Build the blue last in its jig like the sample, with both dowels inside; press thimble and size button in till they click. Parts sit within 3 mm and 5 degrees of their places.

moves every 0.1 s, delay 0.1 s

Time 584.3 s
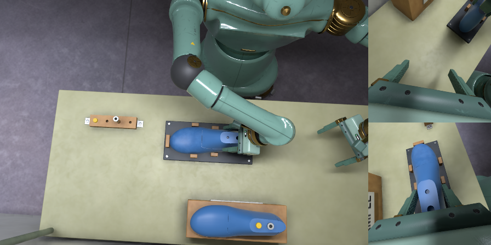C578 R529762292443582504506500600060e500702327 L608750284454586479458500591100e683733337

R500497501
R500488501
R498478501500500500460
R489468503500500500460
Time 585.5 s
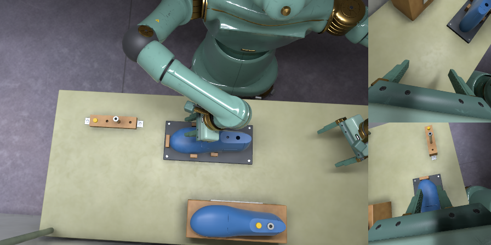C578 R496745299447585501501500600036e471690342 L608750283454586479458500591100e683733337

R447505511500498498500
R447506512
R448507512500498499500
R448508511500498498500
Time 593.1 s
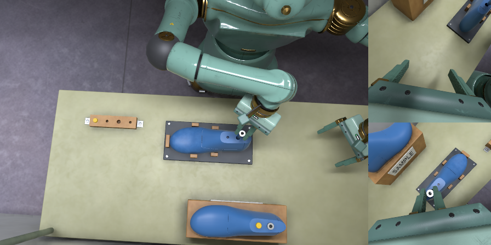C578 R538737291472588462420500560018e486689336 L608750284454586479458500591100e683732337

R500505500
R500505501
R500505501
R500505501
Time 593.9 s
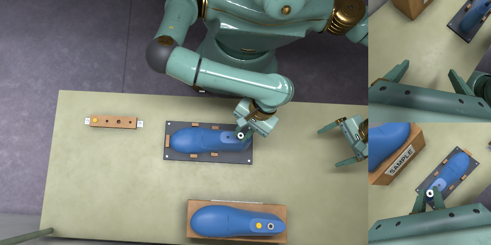C578 R538742290472588463420500560018e485692335 L608750284454586479458500591100e683732337

R500505501
R500505501
R499505501
R499505500
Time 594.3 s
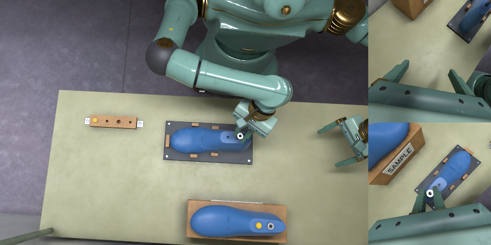C578 R538744290472588462420500560018e485693334 L608750283454586479458500591100e683732337

R500505500
R500505501
R500505501
R500505501
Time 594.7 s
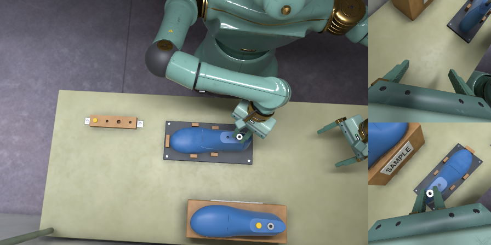C578 R538746290472588463420500560018e484695333 L608750283454586479458500591100e683732337

R500505501
R500505500
R500505500
R500505501
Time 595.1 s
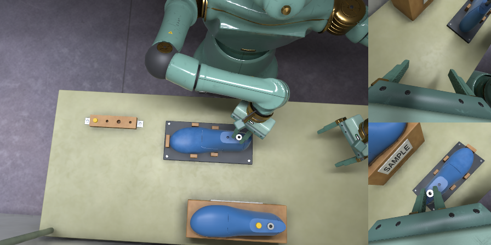C578 R538749290472588463420500560018e484696333 L608750284454586479458500591100e683732337

R500506501
R500505501
hold
hold
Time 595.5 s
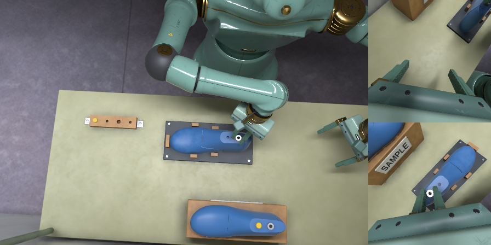C578 R538751290472588463420500560018e484697332 L608750283454586479458500591100e683732337

R500499501500500500511
hold
hold
hold
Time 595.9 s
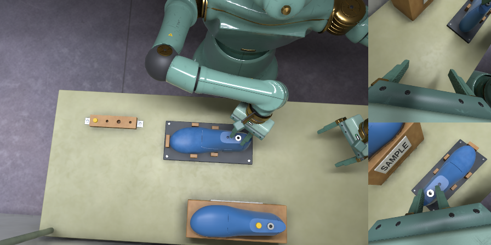C578 R538751290472588463420500560029e484697332 L608750284454586479458500591100e683732337

hold
R500496500
R500491500
R500491501
R500495500
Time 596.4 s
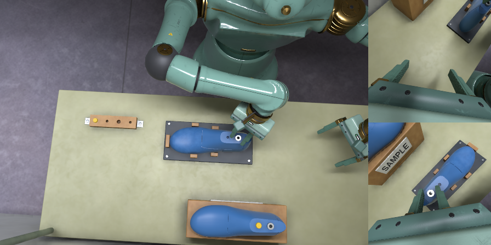C578 R538749290472588463420500560029e484696333 L608750283454586479458500591100e683732337

hold
hold
R500499501500500500471
hold
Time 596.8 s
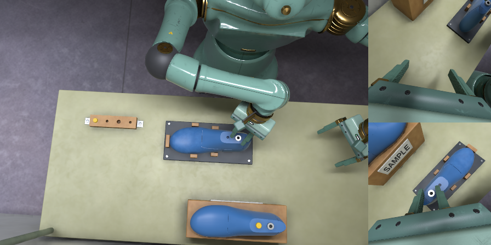C578 R538749290472588463420500560029e485696333 L608750283454586479458500591100e683732337

hold
hold
hold
R500502501
R500506500
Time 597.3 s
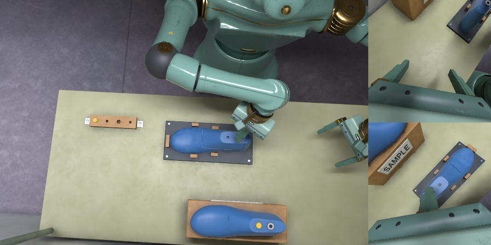C578 R538749290472588463420500560000e485696333 L608750284454586479458500591100e683732337

R499509500
R499510500
R499510500
R499514500
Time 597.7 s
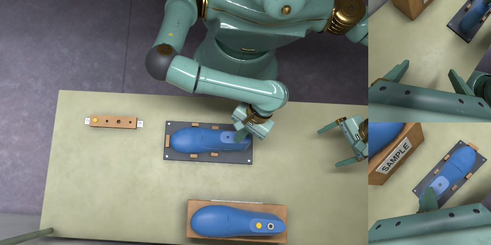C578 R538751290472588462420501560000e484697332 L608750284454586479458501591100e683732338

R499515500
hold
R499515500
hold
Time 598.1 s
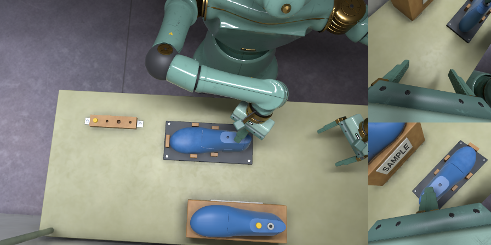C578 R538751290472587461420501560000e484697332 L608750284454586479458501591100e683732337

hold
R499508500
R499498500502500500532
R489489502502499500500
R473483506501498499500
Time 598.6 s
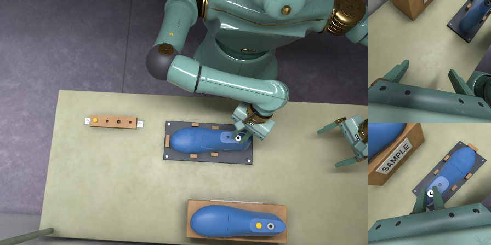C578 R536749290471588462420499560032e483696333 L609750283454586479458500591100e683733337

R459485510500496499500
R452493511499493500500
R450500510499491501500
R449502511499490501500
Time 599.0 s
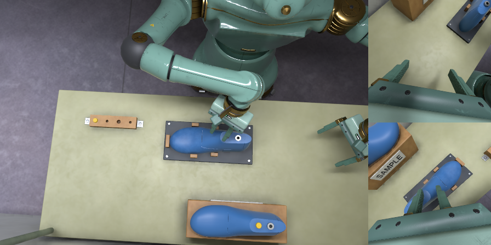C578 R518746294476588459415501552032e463696342 L608750284454586479458500591100e683732337

R449502511499490501500
R449503511500491501500
R449505511500491501500
R449506511500490501500
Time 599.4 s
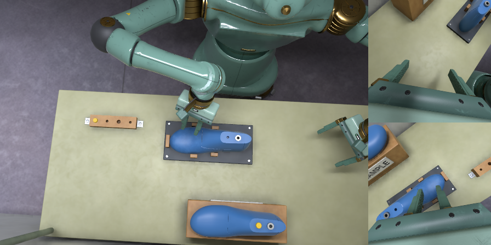C578 R496748298482587455408501539032e443702358 L608750284454586479458500591100e683732337

R449506511499490501500
R449505512499491501500
R449506512500491501500
R449506511500491501500
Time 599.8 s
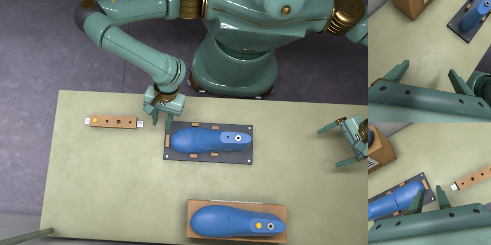C578 R475750303488587452403501525032e429714378 L608750284454586479458500591100e683732337

R450507511499491501500
R450507512499490501500
R450507512500490501500
R450507512500491501500
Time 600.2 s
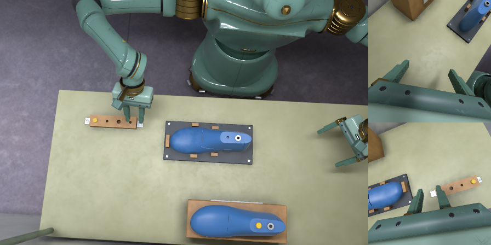C578 R454753307495586450401501511032e423726396 L608750284454586479458500591100e683732337

R450508512500491501500
R450508512500490500500
R452507512499492500500
R455507511499495501500e503513515
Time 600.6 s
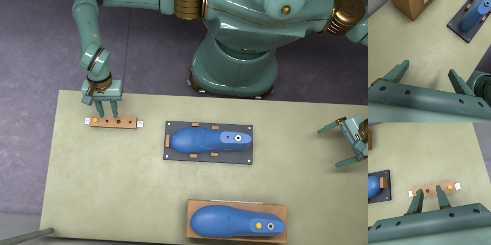C578 R433757312502586449400501497032e424733408 L608750284454586479458500591100e683732337

R464506509e502509509
R475504506500499500500e502506505
R487501503
R495500502
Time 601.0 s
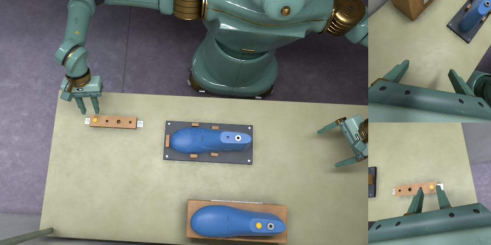C578 R421759315504586448400501495032e424736411 L608750284454586479458501591100e683732337

R499500500500500501500
hold
hold
hold
hold
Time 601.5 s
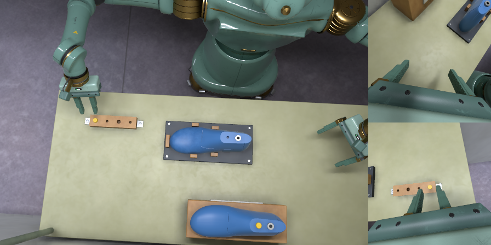C578 R421759315503586448400500495032e424736411 L608750284454586479458500591100e683732337

R501505497
R502512494
R502519491
R503522489
